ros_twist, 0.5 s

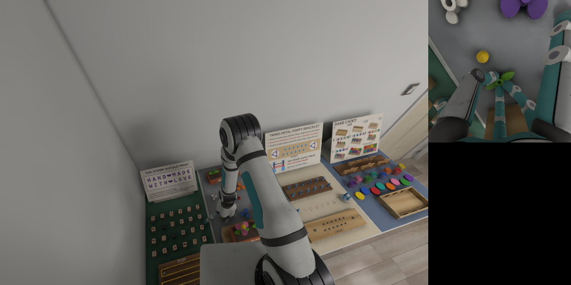R 401 99 15, 0 0 -100, -81 -59 1, 13, tips 0 -16 147, 112 -36 130, 7 11 146, -8 11 146, -111 -36 131. Base. Camera 23 184 1009, 69 -4 -72, -5 -100 0

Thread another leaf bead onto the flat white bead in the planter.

twist: {linear: {x: 0.008, y: -0.003, z: 0.042}, angular: {x: 0.00, y: 0.00, z: 0.14}}
gripper: {position: 0.000}
thumb: {thumb_x: 0.000, thumb_y: 0.000, thumb_z: 0.000}
index: {index_x: -0.018, index_y: 0.006, index_z: 0.014}
middle: {middle_x: 0.000, middle_y: 0.000, middle_z: 0.000}
ring: {ring_x: 0.000, ring_y: 0.000, ring_z: 0.000}
little: {little_x: 0.014, little_y: 0.005, little_z: 0.011}
cmd_vel: {linear: {x: 0.000, y: 0.000}, angular: {z: 0.000}}
